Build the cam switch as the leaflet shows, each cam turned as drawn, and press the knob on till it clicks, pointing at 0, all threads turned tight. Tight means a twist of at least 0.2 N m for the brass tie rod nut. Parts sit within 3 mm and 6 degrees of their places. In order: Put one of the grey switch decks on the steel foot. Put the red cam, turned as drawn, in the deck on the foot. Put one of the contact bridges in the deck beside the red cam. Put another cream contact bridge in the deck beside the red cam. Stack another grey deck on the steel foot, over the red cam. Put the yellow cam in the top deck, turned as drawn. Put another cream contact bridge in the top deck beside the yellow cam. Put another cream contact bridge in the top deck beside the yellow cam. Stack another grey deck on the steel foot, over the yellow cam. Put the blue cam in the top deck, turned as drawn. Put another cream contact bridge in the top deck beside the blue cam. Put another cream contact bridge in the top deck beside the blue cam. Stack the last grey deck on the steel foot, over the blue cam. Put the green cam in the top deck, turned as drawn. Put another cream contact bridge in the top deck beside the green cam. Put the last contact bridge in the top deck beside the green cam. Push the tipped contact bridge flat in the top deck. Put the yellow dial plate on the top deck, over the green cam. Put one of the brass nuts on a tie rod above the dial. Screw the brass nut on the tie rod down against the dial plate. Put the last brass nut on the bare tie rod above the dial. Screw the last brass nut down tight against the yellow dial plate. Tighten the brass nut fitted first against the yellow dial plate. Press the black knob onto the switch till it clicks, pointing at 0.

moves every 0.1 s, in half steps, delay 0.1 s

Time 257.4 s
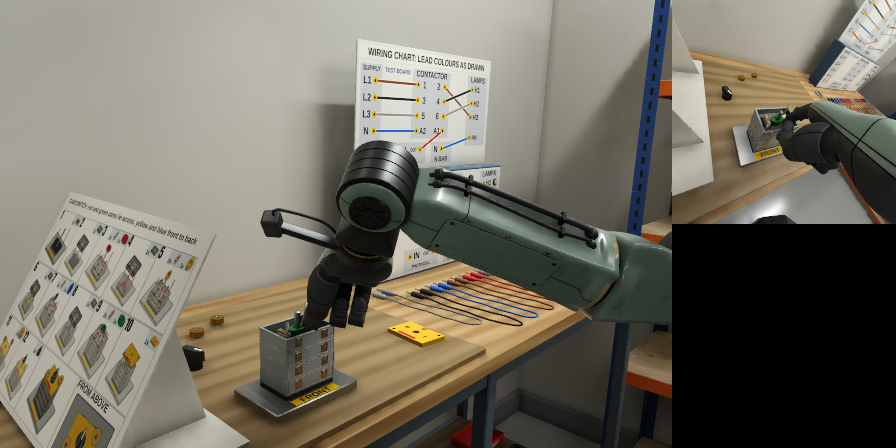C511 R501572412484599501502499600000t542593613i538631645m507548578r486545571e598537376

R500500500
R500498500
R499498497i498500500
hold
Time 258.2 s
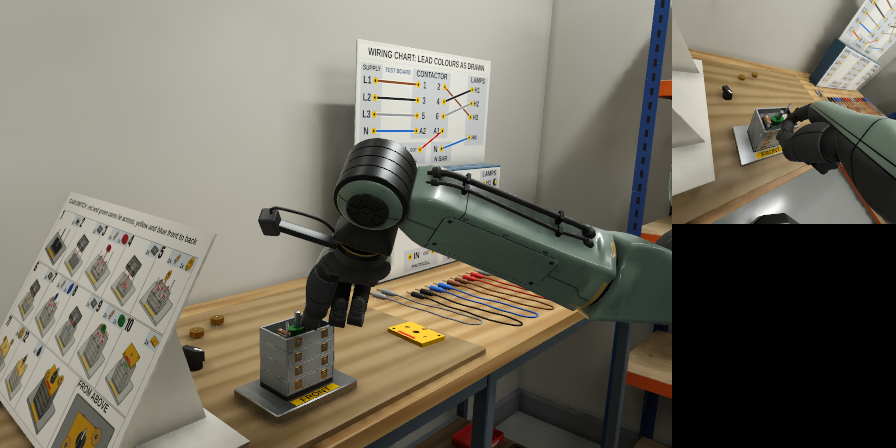C511 R501572411484599500502500600000t542593613i536631645m507548578r486545571e597537376

hold
R500500500i501500500
hold
hold
R499500502
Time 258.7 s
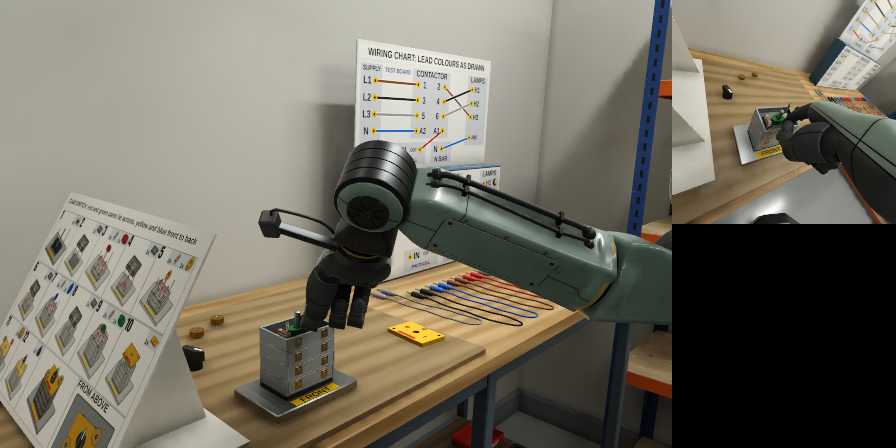C511 R501573411484599500502500600000t542593613i537631645m507548578r486545571e597537376

R501500503
Ri500501500
R502502501
hold
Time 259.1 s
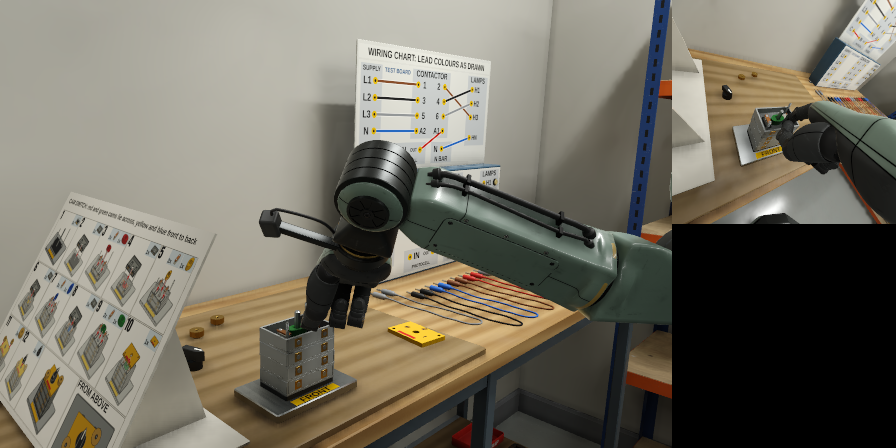C511 R501573411484599501502500600000t542593613i537631645m507548578r486545571e597537376

hold
Ri500502499
hold
hold
R501502503i499503499
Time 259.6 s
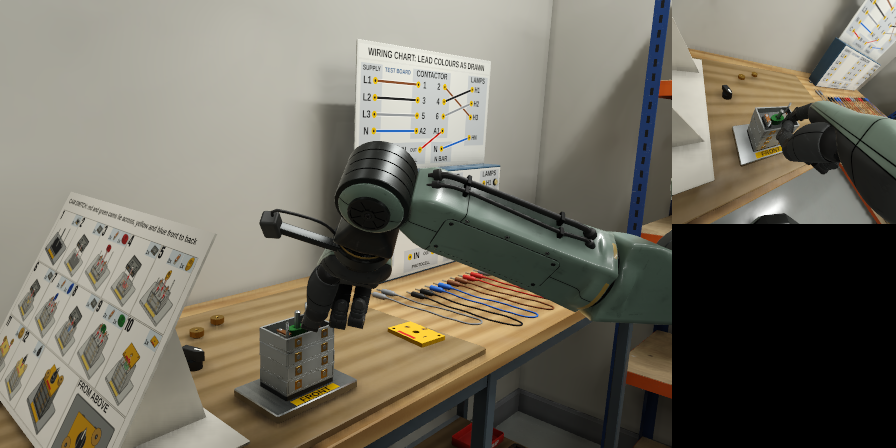C511 R501573411484599501502500600000t542593613i537631645m507548578r486545571e597537376

hold
hold
hold
R499502502
